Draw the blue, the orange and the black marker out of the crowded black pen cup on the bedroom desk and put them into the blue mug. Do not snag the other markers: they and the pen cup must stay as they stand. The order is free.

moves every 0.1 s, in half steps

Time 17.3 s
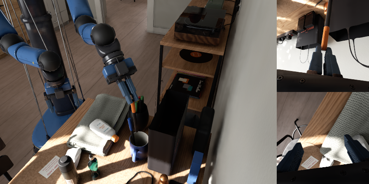C540 R416657412500600500593500536094e355606464 L492612366540569440588489546010e439591473

L498556489500502497500
L497534500
L499512501
hold
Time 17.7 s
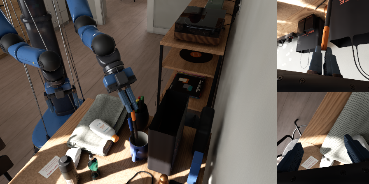C540 R416657412500600500593500536094e355606464 L492618365540569439588488545010e438591473

hold
L500536500
L501574501
L501596501
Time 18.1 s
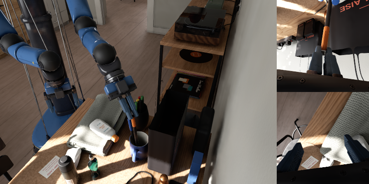C540 R416657412500600500593500536094e355606464 L492627365540569439588488545010e438592474

L500594500
L499580501
L499556501
L499530501
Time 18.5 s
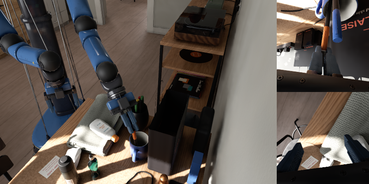C540 R416657412500600500593500536094e355606464 L492645365540569439588488545010e438591473

L499514501500500500511
hold
hold
hold
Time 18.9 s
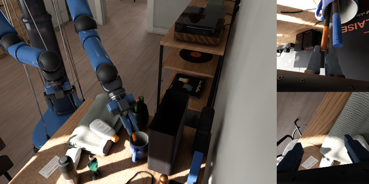C540 R416657412500600500593500536094e355606464 L492646365540568439588488545021e438590473

hold
hold
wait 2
L500478503501502501500
L500458508501506501500
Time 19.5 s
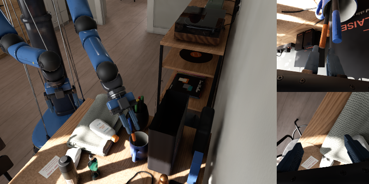C540 R416657412500600500593500536094e355606464 L492643365539569439589488544021e438591474

L502460526504518502500
L506476544507530504500
L507488551505534506500
L507494554507534504500
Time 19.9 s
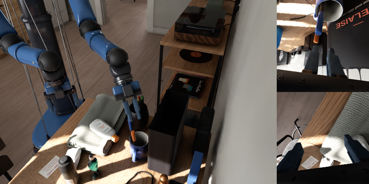C540 R416657412500600500593500536094e355606464 L493638375524573436597490524021e441599482

L507496554507536504500
L507496554508536506500
L507498554508536506500
L507498554507536504500
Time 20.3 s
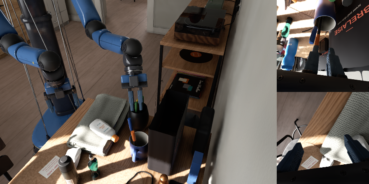C540 R416657412500600500593500536094e355606464 L495638387503577436600493496021e446602488

L507498557505534506500
L507496557507534507500
L508496558508536506500
L508500555507534504500
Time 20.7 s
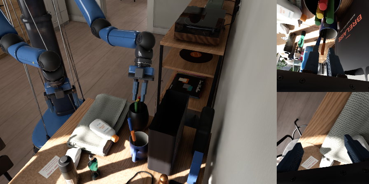C540 R416657412500600500593500536094e355606464 L497637399484580442595497469021e453601492

L507506548506526503500
L504510537506518503500
L502506520
L500500506500502500500
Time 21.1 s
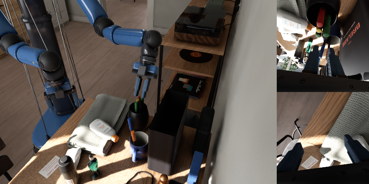C540 R416657412500600500593500536094e355606464 L497639406476581446591500459021e456600494

hold
L500500500500500500500
hold
L501502501
L501516501
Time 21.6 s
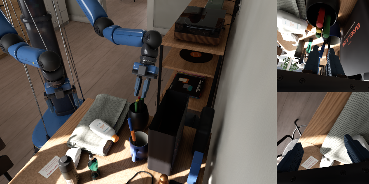C540 R416657412500600500593500536094e355606464 L498639406476581446591500459021e456600494

L500530500
L500532500
L500524500
L499514501
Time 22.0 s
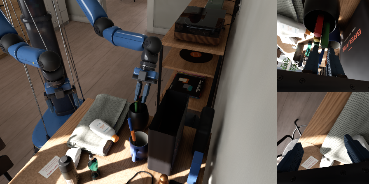C540 R416657412500600500593500536094e355606464 L498645406476581446591500459021e456601495

L499508501
hold
hold
L500498500500500500479
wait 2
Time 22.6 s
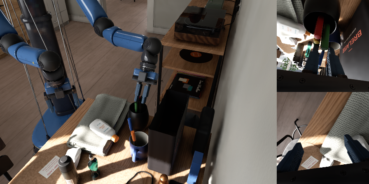C540 R416657412500600500593500536094e355606464 L498646406476581446591500459021e456601495

hold
hold
hold
hold
hold
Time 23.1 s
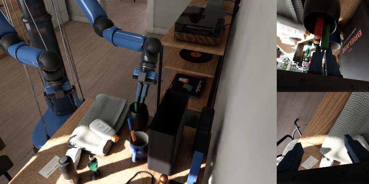C540 R416657412500600500593500536094e355606464 L498646406476581446591500459010e456601495

L500474500
L500446500
L500420500500494500500
L500402500500488500500
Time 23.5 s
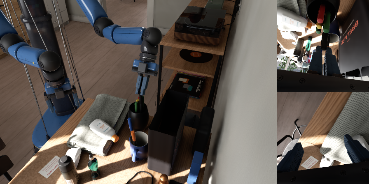C540 R416657412500600500593500536094e355606464 L498633406478581445593500462010e456600494

L500402500500478500500
L501410499500468500500
L503416497500462500500
L504420493499462501500
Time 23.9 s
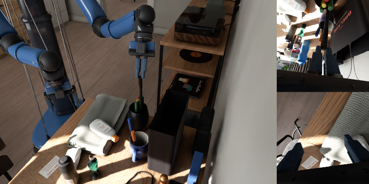C540 R416657412500600500593500536094e355606464 L498613405492581442599499486010e455601493

L504434475497464503500
L506452453497464503500
L508474441494464505500
L511492438493464507500
